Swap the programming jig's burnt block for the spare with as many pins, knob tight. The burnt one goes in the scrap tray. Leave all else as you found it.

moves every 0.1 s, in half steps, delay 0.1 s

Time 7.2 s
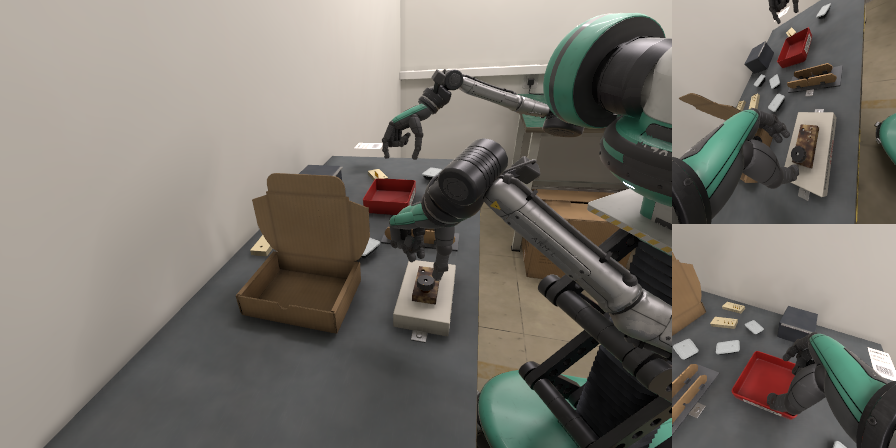C529 R538583480484588456406500533038t515510624i515583625m506544575r490540566l479539560e648570491 L530593370500600500534500406039t515480624i523426625m506426625r490460566l478461560e595584303

L500540502t500496500i500505500m501505500
L501532502t500496500i500505500m500505500
L501524502i500505500m500505500
L500514500t500496500i500505500m500505500
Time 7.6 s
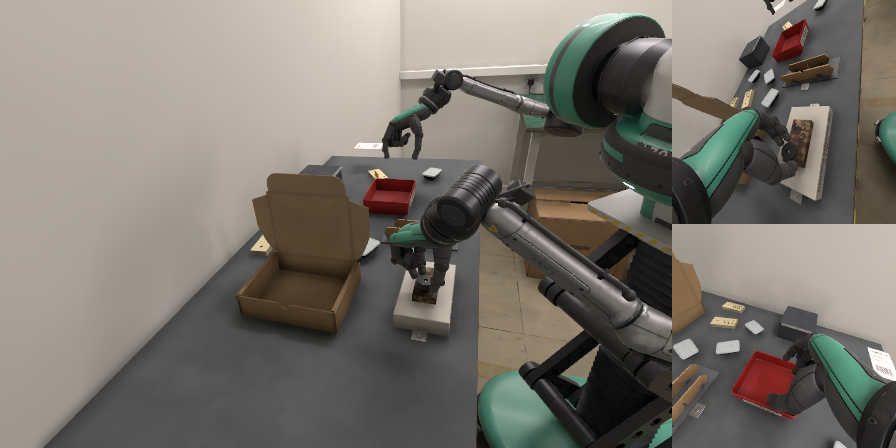C529 R538583480484588456406500533038t515510624i515583625m506544575r490540566l479539560e648570491 L530599371500600500535500406029t515476624i523432625m506432625r490460566l478461560e597586303

Lt500496500i500505500m500505500
L500500500500498500500t500496500i500505500m500505500
L500498500500492500500t500494499i500503499m500503499
L500500500500480500500t502481494i499509497m499509496r500500498l501500498
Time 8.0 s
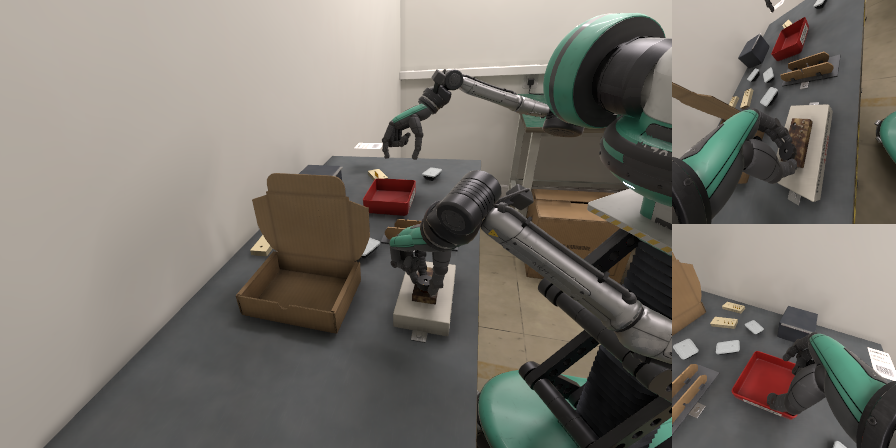C529 R538583480484588456406500533038t515510624i515583625m506544575r490540566l479539560e648570491 L530600371500600500537500407024t515475625i524435626m507435626r490460566l478461560e598586303

L500500498500466500500t503468488i498514495m499514493r500500497
L500500498500444500500t504466486i497516494m499516492l501500497
L500498500500426502500t504466486i497518494m499517493r500500497
L500498500500412502500r500500497l501500498
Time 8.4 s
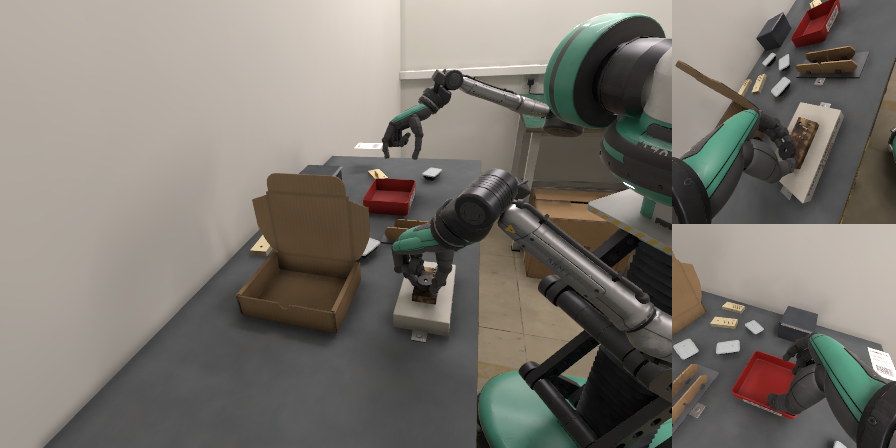C529 R538583480484588456406500533038t515510624i515583625m506544575r490540566l479539560e648570491 L530600371500600500572500431020t515472624i524436625m505437625r490460562l479460556e602590303

L500498500500410500500r500500497l500500498e509512514
L500498500500418500500r500500497l500500498e497502512
L500498500500434500500e485490503
L500498498500460500500i497518493m501517492r500499497l500499498
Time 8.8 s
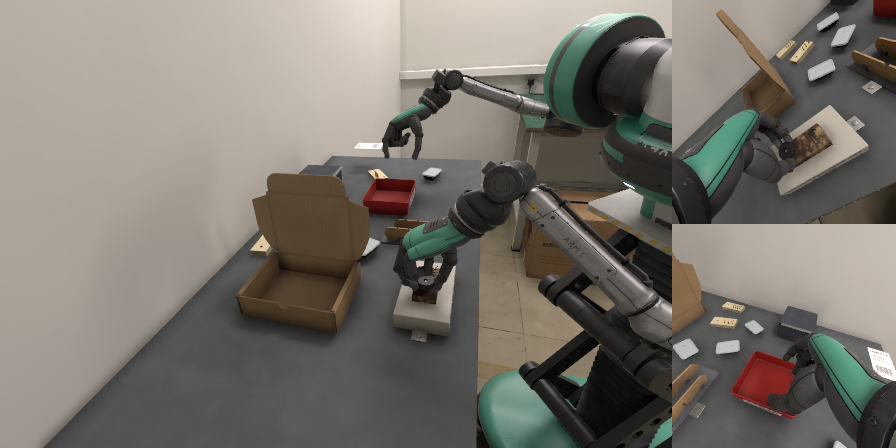C529 R538583480484588456406500533038t515510624i515583625m506544575r490540566l479539560e648570491 L530600371500600501596500473020t514472624i524436625m505437625r491460559l479460554e602591306

hold
hold
L500498500498500500500t505466486m499517492r499499499l500499498
hold
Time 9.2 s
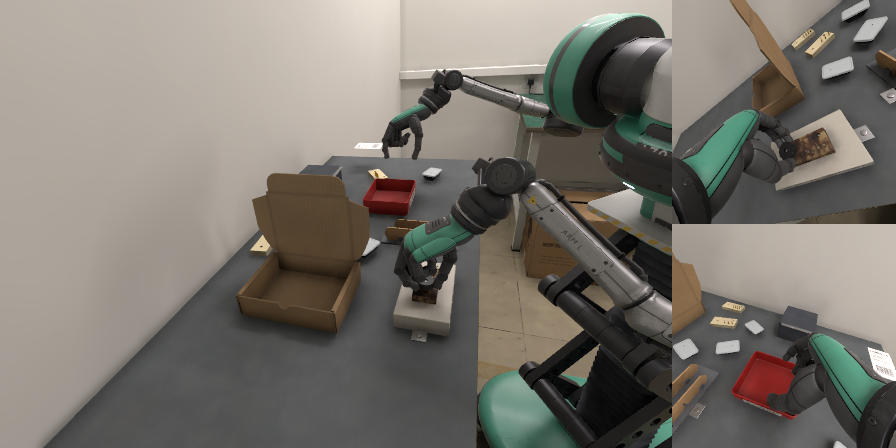C529 R538583480484588456406500533038t515510624i515583625m506544575r490540566l479539560e648570491 L530600371500600500598500480020t514472624i525437625m507437625r490459557l478459552e602591306

hold
L503498503t504474490i497513495m499513494r500499499
L506498508t501491498i499505499m500504499r501500500e497496497
L508496527t500501500i500499500m500499500l500500501e486488499
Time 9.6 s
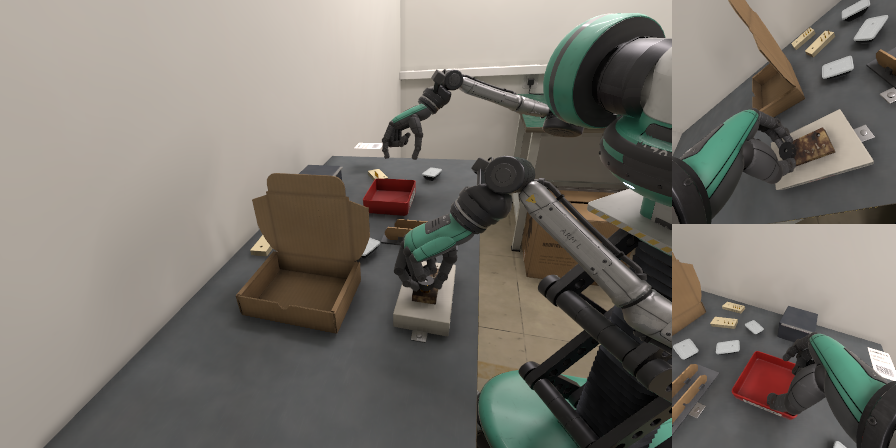C529 R537583480484588456406500533038t515510624i515583625m506544575r490540566l479539560e648570491 L530600371500600499598500480021t514472624i525436625m507436626r490458556l478459551e601590306

L515496543502502500500t500502500i500499500r500501501e479484503
L529498542t502502500i500498500m500500499e489494504
L535500517t501503500i500497500m500500499
L522500476t500505500i500494500m500495500r500500501l500501501
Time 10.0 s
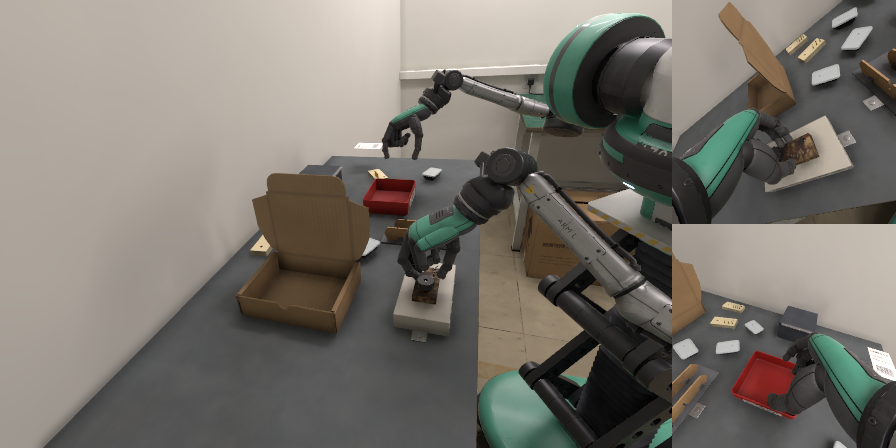C529 R538584481484588456406500534038t515510624i515583625m506544575r490540566l479539560e648570491 L535600377499600500598501479025t514475624i525435625m507434625r490459557l478459552e599589306

L503500443t500509500i500489500m500490500r500500503
L492502422i499490500m499491499r500501503l501502503
L488502413t501505500i499494500r500501506l501502504
L482502438m497507497l501502503
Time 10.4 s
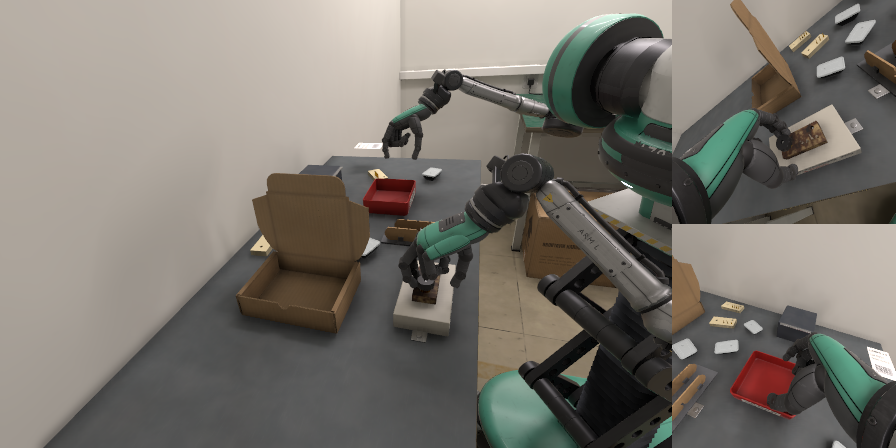C529 R537584481484588455406500534038t515510624i515583625m506544575r490540566l479539560e648570491 L534600366499600501598501479051t515483624i526415626m507420625r490460561l479461555e604589297

L473500477i497510499m499503499r500500504l501501503
L472498530m500502500
L486500569i500501500m500501501r500500502
L508498586i500499501l500499501e468494550
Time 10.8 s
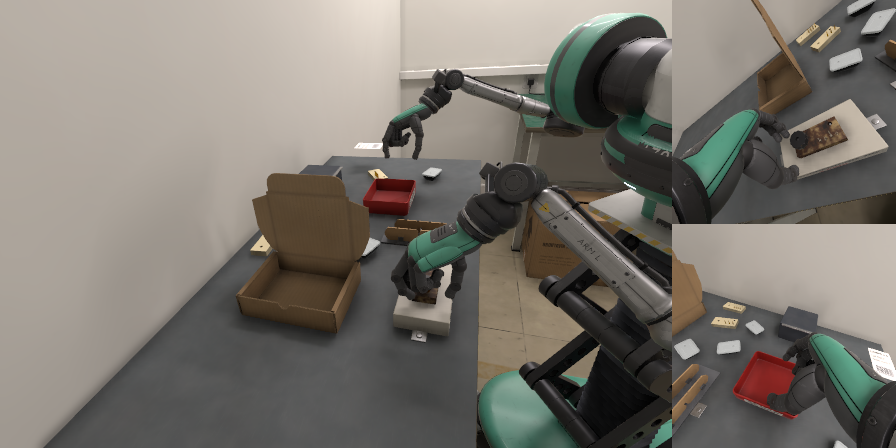C529 R538583480484588456406500533038t515510624i515583625m506544575r490540566l479539560e648570491 L530600371500600500598500479045t515484624i523424625m506423625r491460565l479462558e600588301

L529498577e470486530
L541498536l500499501e489490502
L541500493e511500478
L518500459l500500501
